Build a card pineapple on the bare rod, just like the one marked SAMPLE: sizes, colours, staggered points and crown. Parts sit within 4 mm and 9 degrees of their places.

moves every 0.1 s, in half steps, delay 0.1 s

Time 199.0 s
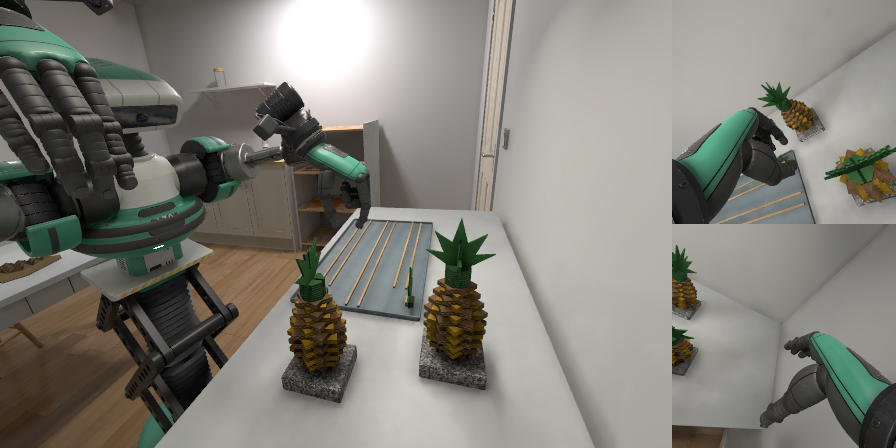C521 R444510318500600500584500445096t515488623i521606624m504606625r487607622l472604602e357513325 L506550382501600500403501524014t515474624i515432625m507456574r490460566l479461560e474525469

L567566569500504500500
L569566570499504502500
L567568569499504502500
L570566568500504500500
L568566567500504500500
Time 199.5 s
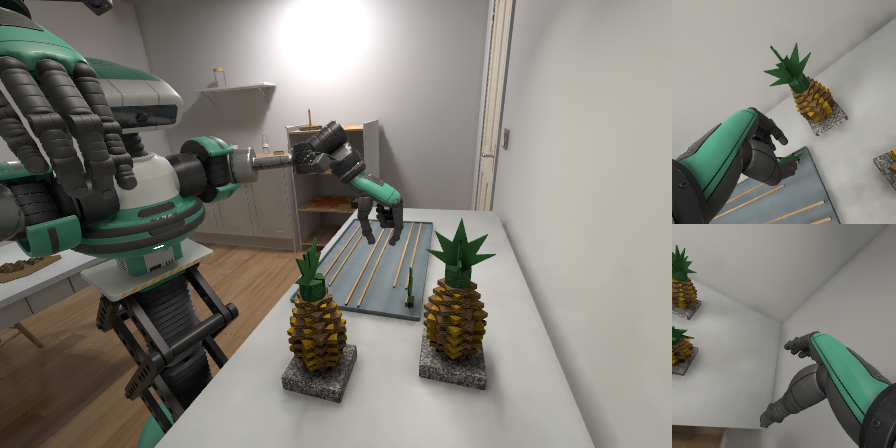C521 R444510318500600500584500445096t515488623i521606624m504606625r487607622l472604602e357513325 L523566399500600500404500527014t515474624i515432625m507456574r490460566l479461560e477535487

L566566566500504500500
L562568562500504500500
L551564551500504500500
L535554534
L518536517e498504514
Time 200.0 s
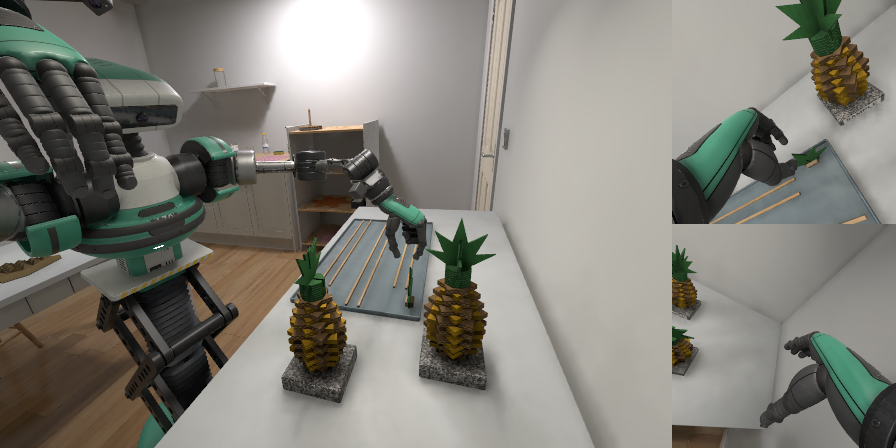C521 R444510318500600500584500445096t515488623i521606624m504606625r487607622l472604602e357513325 L537582413500600501405500530014t515474624i515432625m507456574r490460566l479461560e476542496

L506518507e499500506
hold
hold
hold
L504514497500502500500
L505530494t500497500i500502500
